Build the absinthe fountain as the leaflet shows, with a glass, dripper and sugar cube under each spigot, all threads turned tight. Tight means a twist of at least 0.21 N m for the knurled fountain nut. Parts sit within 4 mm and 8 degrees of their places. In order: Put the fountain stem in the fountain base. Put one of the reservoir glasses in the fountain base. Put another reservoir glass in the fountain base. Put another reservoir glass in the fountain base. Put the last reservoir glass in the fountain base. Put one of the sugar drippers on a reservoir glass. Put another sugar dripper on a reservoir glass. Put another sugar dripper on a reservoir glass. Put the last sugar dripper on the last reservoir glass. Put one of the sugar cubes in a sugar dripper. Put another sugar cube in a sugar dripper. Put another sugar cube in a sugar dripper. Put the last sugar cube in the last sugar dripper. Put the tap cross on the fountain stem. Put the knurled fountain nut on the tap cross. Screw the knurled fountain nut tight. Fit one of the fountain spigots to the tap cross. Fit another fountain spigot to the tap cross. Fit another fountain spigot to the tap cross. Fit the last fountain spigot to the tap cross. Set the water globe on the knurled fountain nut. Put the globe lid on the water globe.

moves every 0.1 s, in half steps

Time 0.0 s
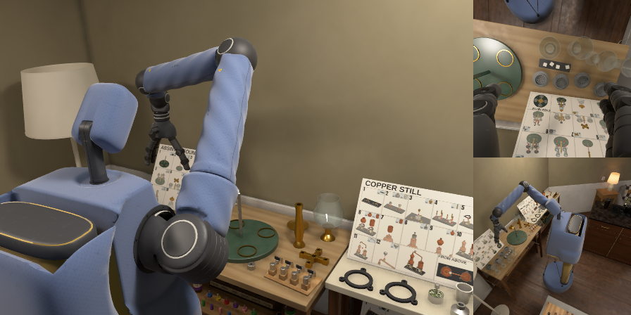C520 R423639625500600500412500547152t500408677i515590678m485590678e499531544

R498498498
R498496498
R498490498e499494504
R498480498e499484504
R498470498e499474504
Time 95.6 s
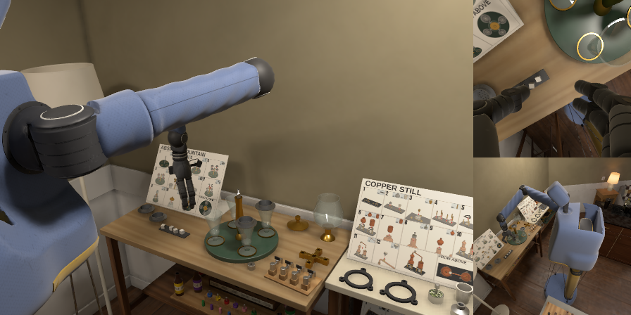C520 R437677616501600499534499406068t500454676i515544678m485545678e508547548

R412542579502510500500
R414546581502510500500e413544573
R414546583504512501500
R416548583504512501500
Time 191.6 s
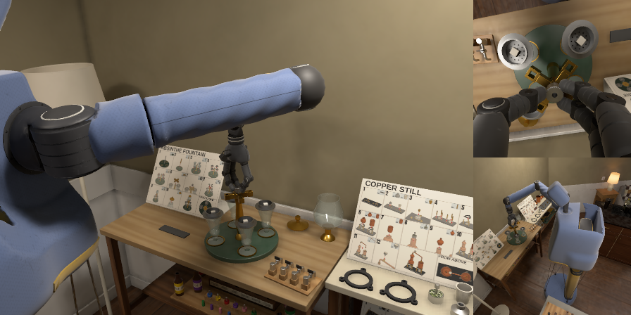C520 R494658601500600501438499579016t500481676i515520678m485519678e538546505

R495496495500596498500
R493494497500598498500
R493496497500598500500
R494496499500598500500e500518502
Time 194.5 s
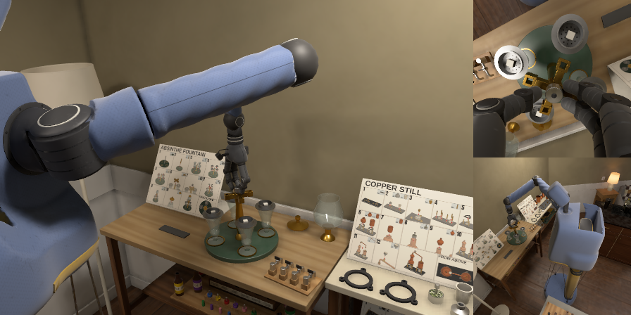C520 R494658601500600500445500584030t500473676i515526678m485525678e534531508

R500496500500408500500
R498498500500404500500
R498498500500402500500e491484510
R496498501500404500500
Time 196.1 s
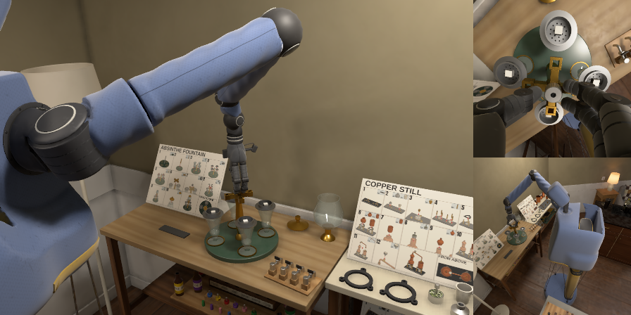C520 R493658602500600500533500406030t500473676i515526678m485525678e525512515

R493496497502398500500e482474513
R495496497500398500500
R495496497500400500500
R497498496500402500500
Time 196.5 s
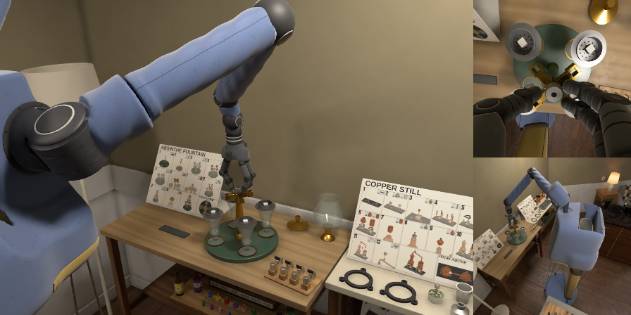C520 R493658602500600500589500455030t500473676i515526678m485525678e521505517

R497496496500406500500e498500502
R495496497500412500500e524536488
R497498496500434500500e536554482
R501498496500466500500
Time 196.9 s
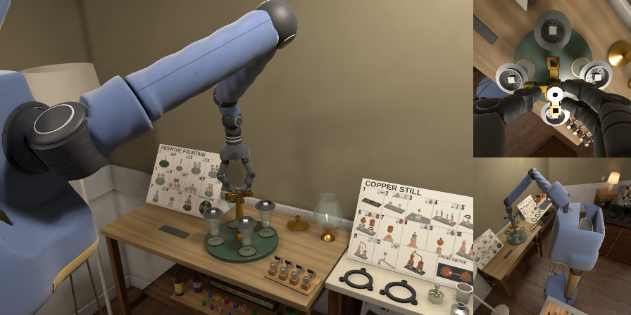C520 R493658601500600500599500515030t500473676i515526678m485525678e524509515

hold
hold
hold
hold
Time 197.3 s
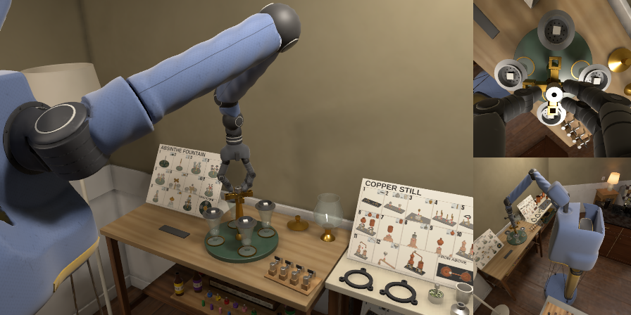C520 R493658601500600500598500519030t500473676i515526678m485525678e524510515

Rt500503500i500497500m500498500
Rt500505500i500495500m500496500e508518499
hold
Rt500505500i500495500m500496500e508520499
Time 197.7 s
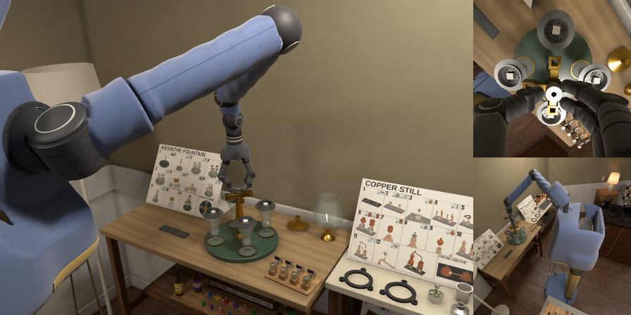C520 R493658601500600500598500519023t500477676i515522678m485523678e525511514

Rt500505500i500495500m500496500
Rt500499500i500499500m500496501
Rt500499500m500496501
Ri500500499m500495500
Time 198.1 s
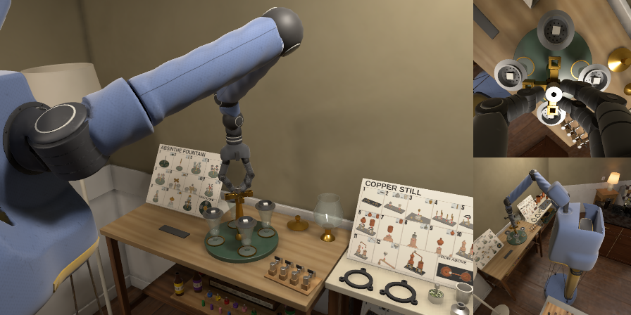C520 R493658601500600500598500519020t500477677i515521678m485518679e526512514

R496498499t500506498i500495498m500498498
Rt500510497i500492498m500496497
R496498499500502500500
R496496499500524500500i500492498m500494498
R496496501500552500500
R498496500500578500500
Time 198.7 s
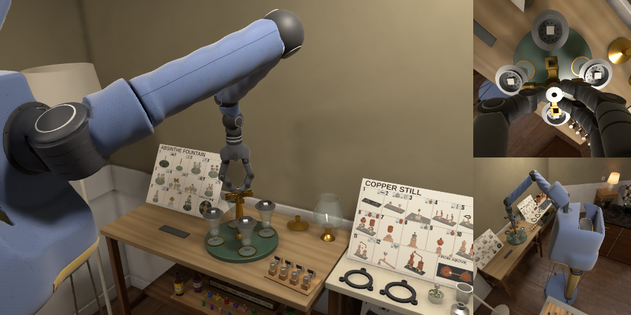C520 R493658601500600500600500507017t500480676i515521678m485519678e527514513

R498496500500594500500t500509497i500491497m500493498e512528496
R498498500500600500500t500511496i500490497m500492497
R498496502500602498500t500512496
R500496500500600498500e512530496
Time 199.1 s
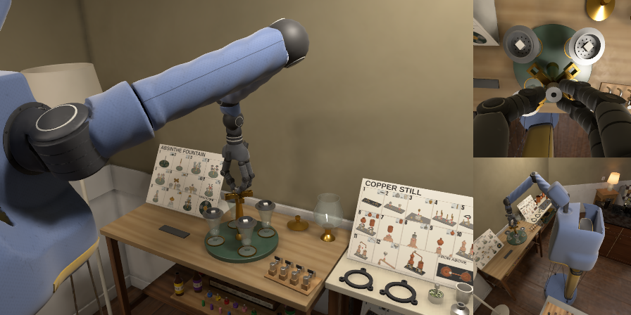C520 R493658602500600500581500441017t500479677i515520678m485518677e530520512

R500498500500600500500
R500496500500600500500e511528494
R502496498500600498500
R502498498500598498500
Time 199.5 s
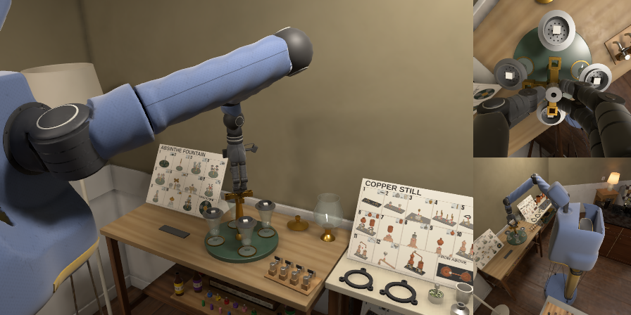C520 R493658602500600500511500401017t500479677i515519678m485518677e532525510

R502496498500598500500e509526494
R502496498500598500500
R501496496500596498500
R499496496500596498500e508524497
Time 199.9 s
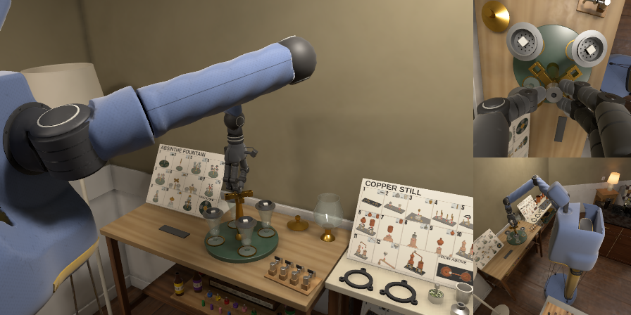C520 R494658602500600500442500419016t500480677i515519678m485518677e534530509

R499496496500596500500
R499496494500596500500e506522497
R499496494500596500500
R499496494500598498500e506522497
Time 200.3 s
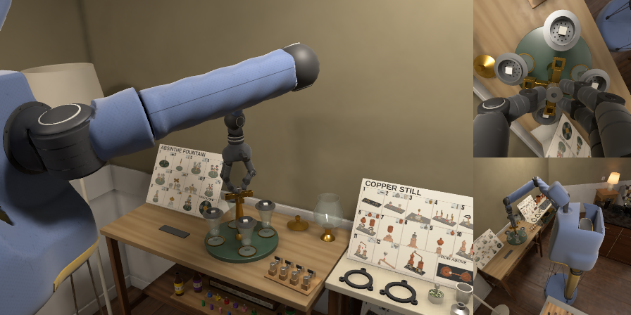C520 R494658602500600500403500477016t500480677i515519678m485519677e536535507

R499496494500598498500
R497498494500598500500e504518497
R497496494500596500500i500489496
R495496495500596500500
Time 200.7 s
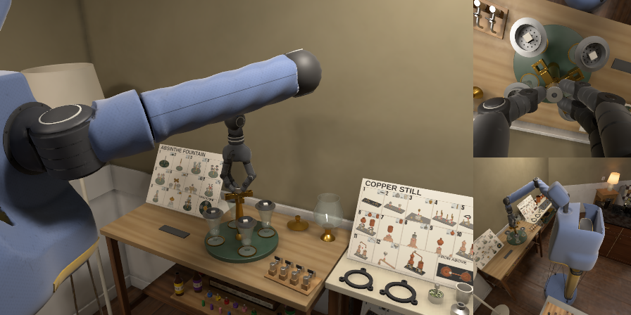C520 R494658601500600500408500539016t500480677i515520678m485519678e537538506

R495496495500598500500e504518497
R495496495500596500500
R495496497500598498500
R495496497500598498500e502522502
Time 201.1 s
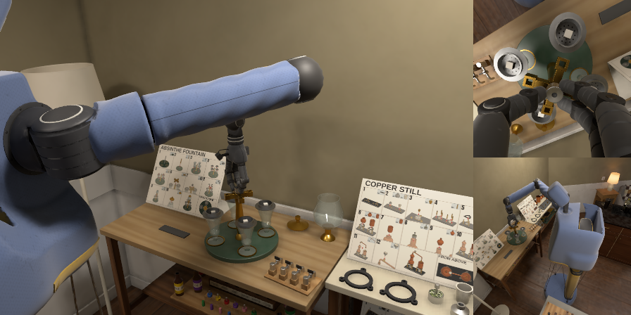C520 R494658601500600500457500590016t500481677i515520678m485519678e537542506

R493496497500598500500
R494496499500598500500e502516500
R494496499500590500500e497490505
R496496499500584500500e493470507
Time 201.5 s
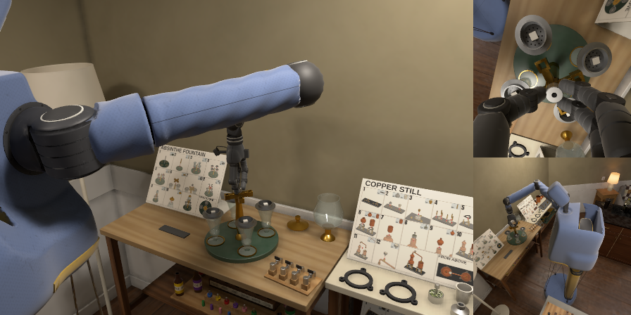C520 R493658601500600500535500594016t500480677i515520678m485519677e537543506

R496496499500560500500
R496496499500528500500
R498496498
hold
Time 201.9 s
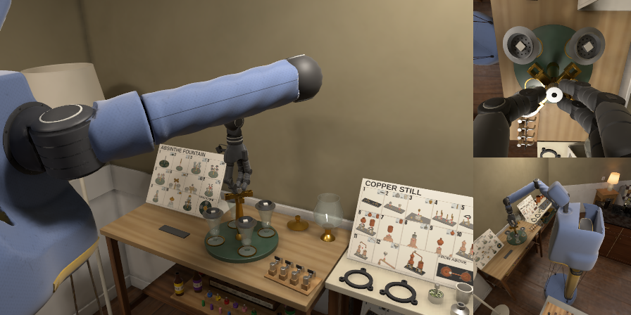C520 R493658601500600500559500581016t500480677i515520678m485519677e537541506

Rm500493498
Rt500505498i500495498m500497499e497494505
Rt500499500i500501500m500501500e495482505
Rt500498500i500502500m500502500
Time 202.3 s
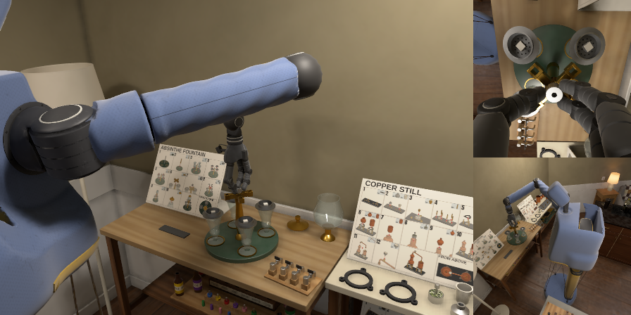C520 R493658601500600500559500581017t500480677i515520678m485519678e536539507

Rt500497500i500503500m500503500
Rt500496500i500503500m500504500
Rt500495500i500504500m500505500
Rm500503500
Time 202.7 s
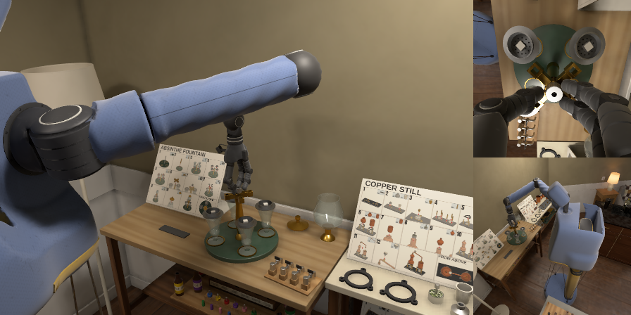C520 R493658601500600500559500581024t500476677i515523678m485523678e536538507

hold
hold
hold
R498498498500484500500e496484503
R498498498500456500500
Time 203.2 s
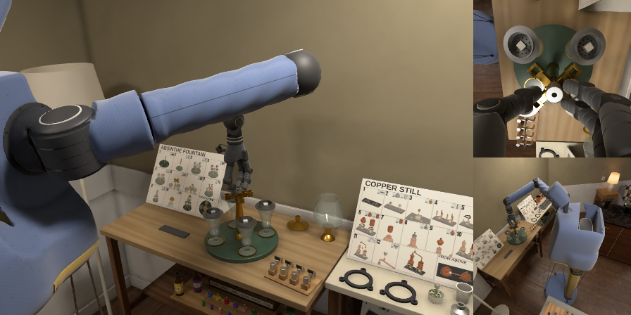C520 R493658601500600500558500582030t500473677i515526679m485525678e536537507

R498494498500430500500e495482505
R497496496500414500500
R500496498500406500500e496484503
R502498498500408500500
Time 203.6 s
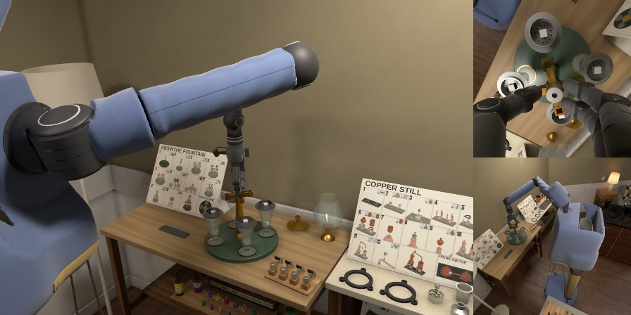C520 R493658601500600500508500600030t500473677i515526679m485525678e535532508

R500496500500410500500
R500498498500410500500
R498496500500408500500
R498496500500404500500
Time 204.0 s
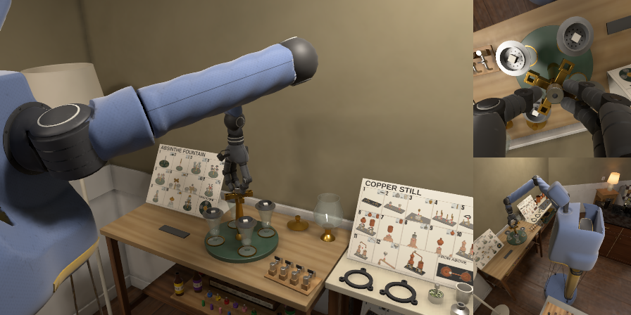C520 R494658601500600500436500577030t500473677i515526679m485525678e534530508

R498496500500404500500e493486507
R498498500500404500500
R496496503500402500500e491478508
R496496501500402500500
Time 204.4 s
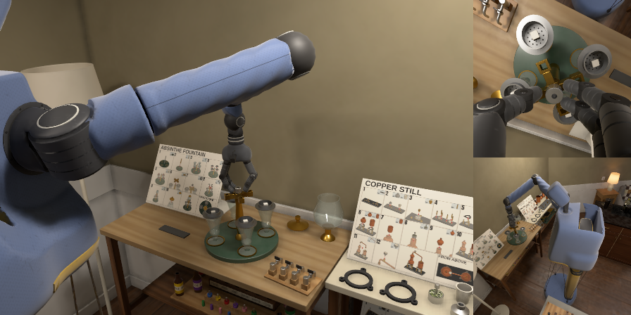C520 R494658601500600500401500516030t500473677i515526679m485525678e532526510

R496496501500402500500e491480508
R498496500500402500500
R496498501500398500500e489478510
R496498501500398500500
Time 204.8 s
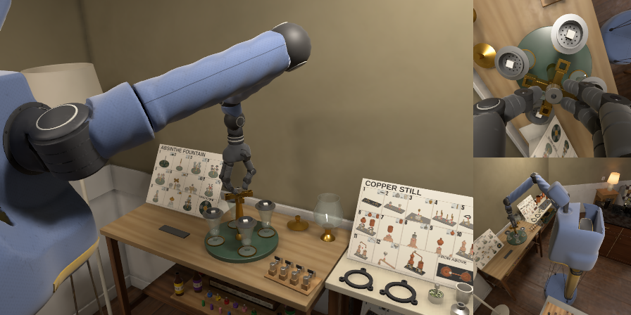C520 R494658601500600500412500453030t500473677i515526679m485525678e530521512

R494496501500400502500e487478510
R494496499500400502500
R494496501502400500500e486476510
R494496499502400500500
